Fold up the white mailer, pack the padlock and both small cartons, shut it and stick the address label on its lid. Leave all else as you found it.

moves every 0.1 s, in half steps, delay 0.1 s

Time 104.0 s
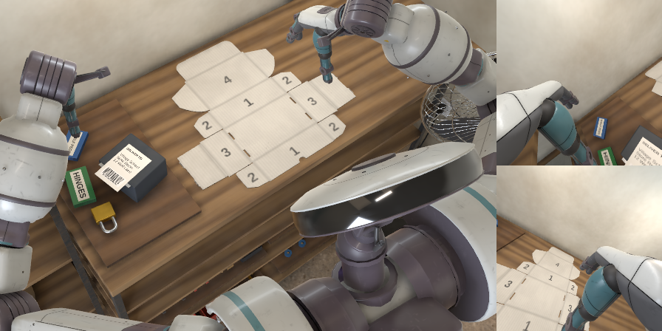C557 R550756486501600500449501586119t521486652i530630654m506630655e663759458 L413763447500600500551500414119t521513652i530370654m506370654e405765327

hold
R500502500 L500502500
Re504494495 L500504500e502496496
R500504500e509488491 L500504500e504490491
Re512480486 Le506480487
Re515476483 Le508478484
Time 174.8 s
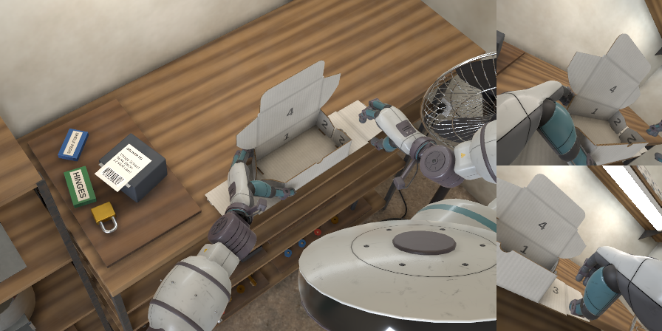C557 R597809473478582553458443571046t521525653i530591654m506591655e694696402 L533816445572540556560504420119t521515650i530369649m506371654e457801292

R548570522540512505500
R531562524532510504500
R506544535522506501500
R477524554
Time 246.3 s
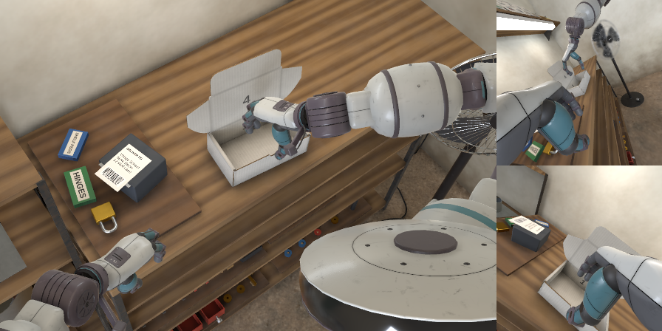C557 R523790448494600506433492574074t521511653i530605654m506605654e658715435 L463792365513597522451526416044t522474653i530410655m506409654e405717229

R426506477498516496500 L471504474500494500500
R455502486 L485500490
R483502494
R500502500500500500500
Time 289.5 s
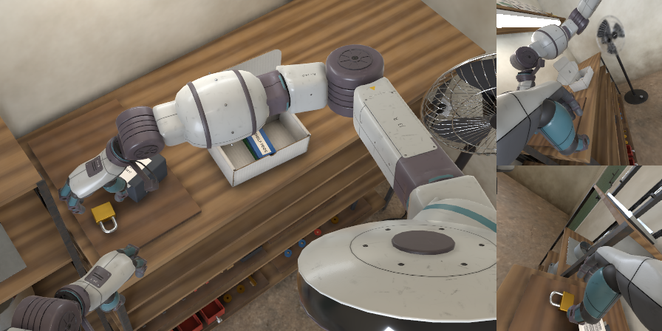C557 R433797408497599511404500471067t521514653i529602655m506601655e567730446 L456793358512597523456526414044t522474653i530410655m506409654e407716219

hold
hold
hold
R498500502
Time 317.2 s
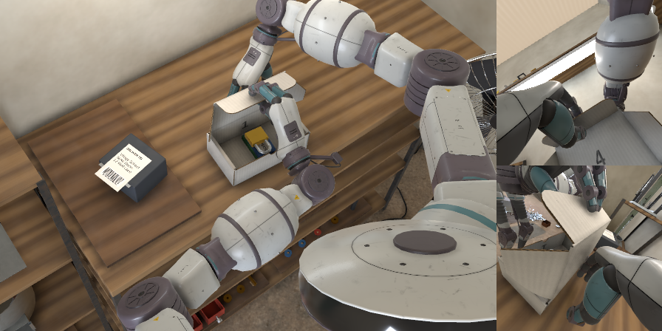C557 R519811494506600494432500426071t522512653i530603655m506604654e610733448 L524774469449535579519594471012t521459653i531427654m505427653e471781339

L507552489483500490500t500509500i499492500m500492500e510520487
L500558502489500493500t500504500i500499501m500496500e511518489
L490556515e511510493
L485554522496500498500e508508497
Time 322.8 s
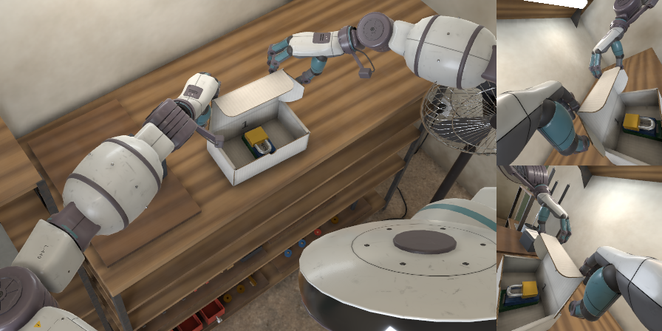C557 R540783495464593506408464517048t521524653i530592654m506592654e672715426 L492782464509593535478536409048t521477653i530408655m506408654e422736323

Re503518494
hold
Re502512496
hold
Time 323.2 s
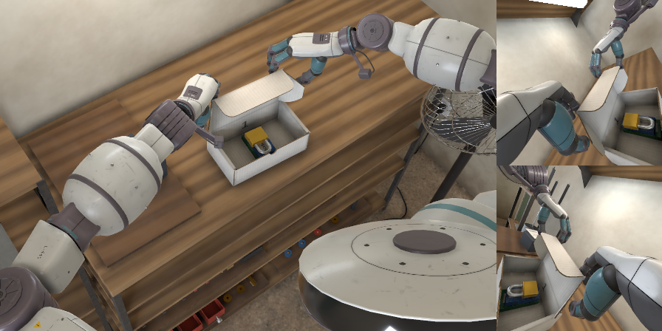C557 R540783495464593506408464517048t521524653i530592654m506592654e672718425 L492782464509593535478536409048t521477653i530408655m506408654e422736323

Re503522494
hold
R500502498e501522494
Re501524494
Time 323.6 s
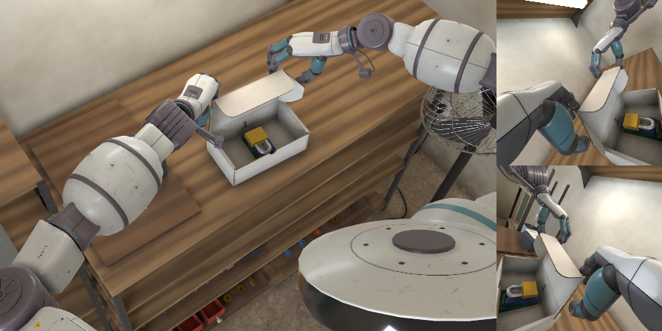C557 R540783495464593506408464517048t521524653i530592654m506592654e672721424 L492782464509593535478536409048t521477653i530408655m506408654e422736323

Re501526494
Re501526494
Re499528494
Re499532492
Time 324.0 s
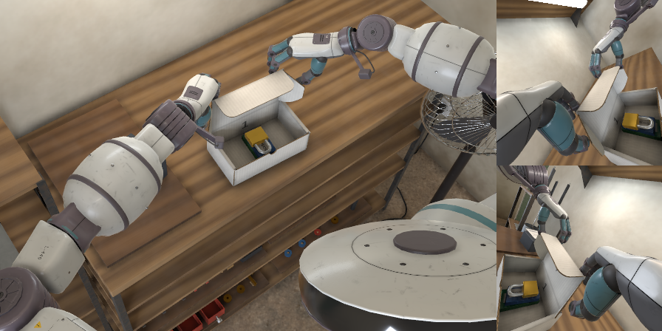C557 R540783495464593506408464517048t521524653i530592654m506592654e672726423 L492782464509593535478536409048t521477653i530408655m506408654e422736323

Re497536492
Re495542491
Re495542489
Re493544489
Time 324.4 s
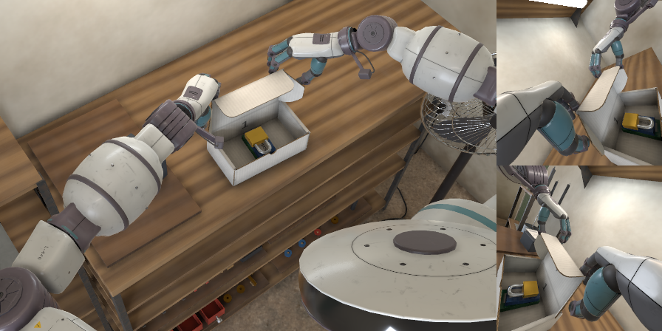C557 R540783495464593506408464517048t521524653i530592654m506592654e672733422 L492782464509593535478536409048t521477653i530408655m506408654e422736323

R498500500e491548489
Re490552487
Re488552486
Re484554486
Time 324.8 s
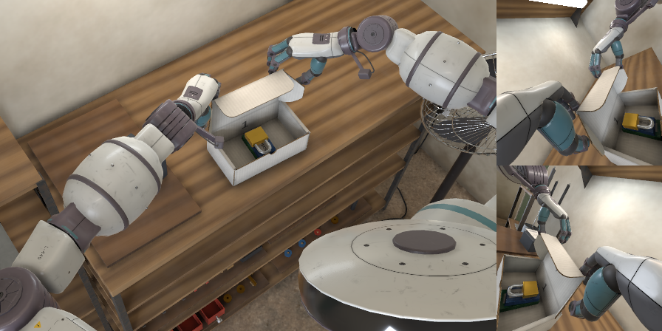C557 R540783495464593506408464517048t521524653i530592654m506592654e670743419 L492782464509593535478536409048t521477653i530408655m506408654e422736323

Re480558485
Re478558485
Re476556485
Re477550487 L502500498
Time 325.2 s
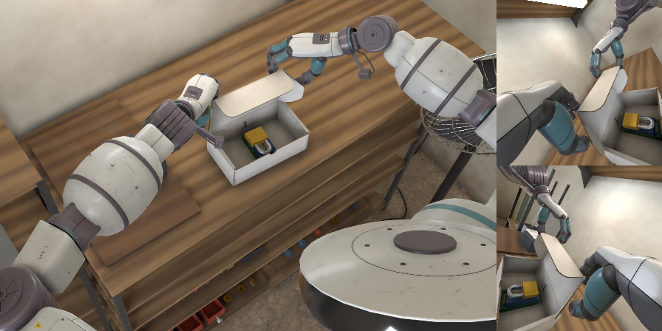C557 R540783495464593506408464517048t521524653i530592654m506592654e666755416 L492782464509593535478536409048t521477653i530408655m506408654e422736323

R500498496498504500500 L509502495500496496500
R503496490492512501500 L517506490499488490500
R505496478485524506500 L524504485500476484500
R504502468481534510500e537506462 L528502483502466480500
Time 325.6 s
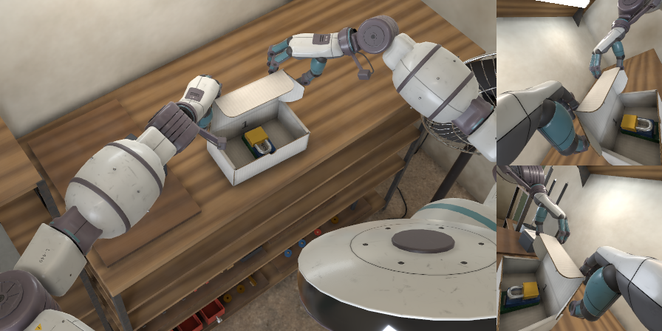C557 R540783494464593505409464521048t521524653i530592654m506592654e665760414 L493783463510593535482536408048t521477653i530408655m506408654e422740322

R505508462484538514500 L532506482506460481500
R503508462494538517500 L534508482514462486500
R503512462504532521500 L532510482521468494500t501500500
R504514464511524524500 L529514479528476501500e546594469
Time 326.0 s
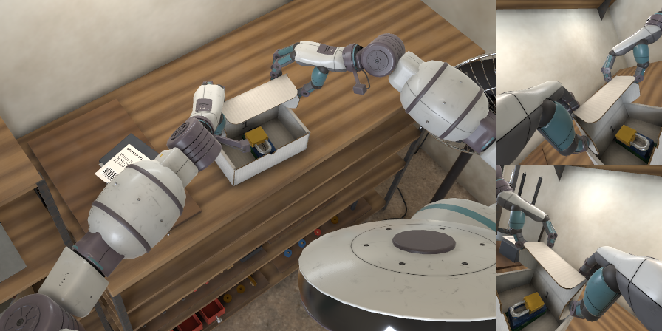C557 R540784487457590506421460546048t521524653i530592654m506592654e672763405 L499783460513590541510540409048t520477653i530408655m506408654e429758319

R510518467519510526500 L525518477531488508500t502500500
R516522468523498527500 L521524472533500512500
R520528470523492525500i500499500 L518528470533506512500
R521530474521488523500 L516530470531510512500
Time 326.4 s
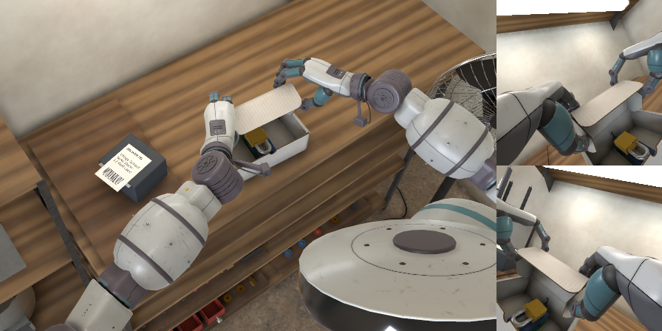C557 R542786481443580519434442547049t521524653i530593655m506592654e676775388 L504786456506580559517558420048t521476653i530407655m506408654e436775310

R521532478522486521500i500498500 L514534471529514512500
R516528484518486516500 L509530475523516511500t501499500
R507520491511490509500t501500501i500497500 L504522484i500502500
Ri500497500
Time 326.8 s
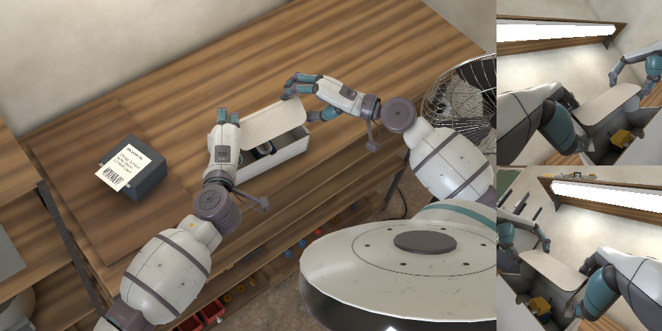C557 R546792477431568525440427533049t521524653i530594655m506592654e671789372 L506791451506568573505573432049t521477653i530407655m506408654e441787298

Rt502500500
Ri500498500
Rt501501500 Li500503499
Rt501501500
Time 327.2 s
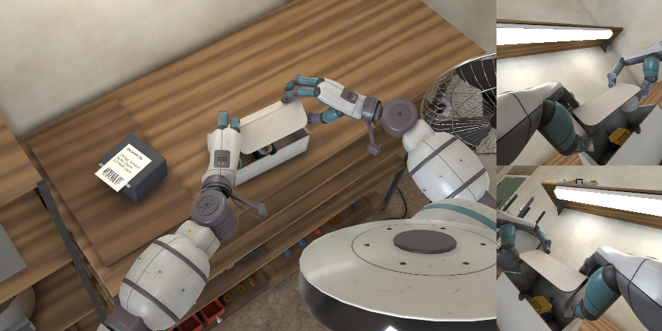C557 R546792477430567525440426530049t522523654i530592655m506592654e669792371 L506792450506567574504574433048t522476653i530407655m506408654e441787296

R502498500498500498500e517482510 L500498500498500500500
R512496503496504485500e552438535 L495492495485500504500i500503500e463454522
R515490506493506471500i500498499e577394560 L491486491473498507500e439416541
R511484505491504461500e567382577 L491480493461498505500
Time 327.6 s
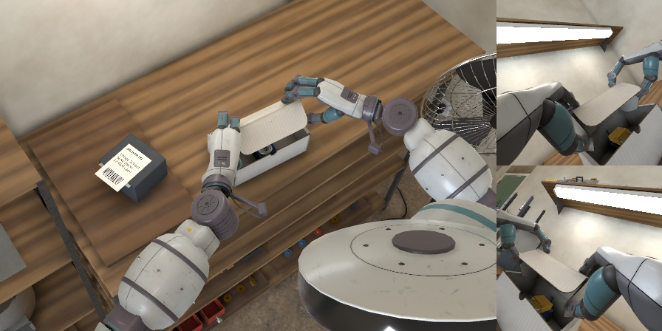C557 R547792477432570524438428532049t522523654i530592655m506592654e673787373 L506792450506569572503572430048t522476653i530407654m506408654e439785298

R504486502483502456500e546386586 L496488498451498502500
R498488502478502453500t500501500e523390595 L498486502448498500500
R497488506476502453500e508388604 L498488504446498497500t499500500
R495486505476504453500t499500500 L499484508444496495500
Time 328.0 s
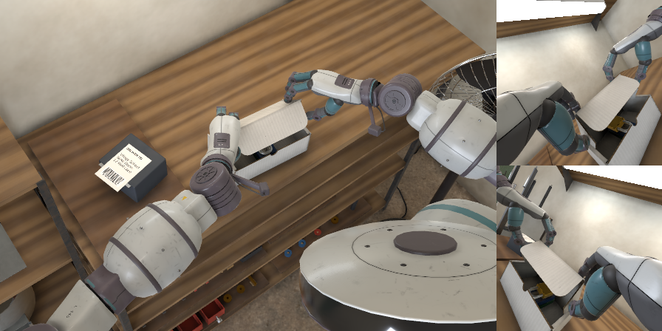C557 R549790477456588517421453539048t522524654i530592654m506592654e683764391 L505790448503588548503548412047t522476653i530409654m506408654e428763311

R493488505475506457500 L501488508446496495500
R493486505480506463500 L503484508458496497500i499501500
R496490503485504472500 L502490504466498498500i499500500
R498492502487502476500i501499501e470460547 L502494504472498499500
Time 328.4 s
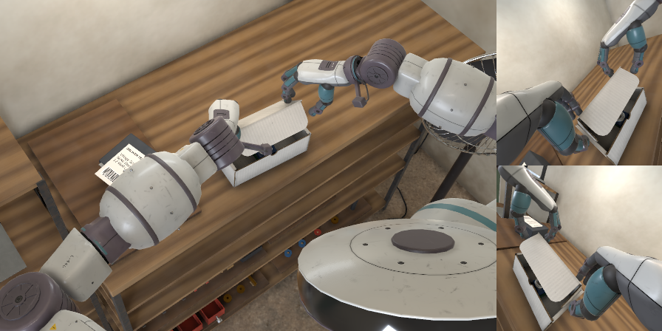C557 R549788478484599502413485547047t522524653i530591654m506592654e680742411 L505788449504599516506515401047t521476653i530409654m506408654e428745326

R498492502487504476500e461500536 L501492506472496499500
R496494502487506476500i500499500e450534530 L501494508472494499500i501500500
R492498501485506474500e440556529 L501496508470492498500
R490498499485510478500e441556525 L505496507474488497500
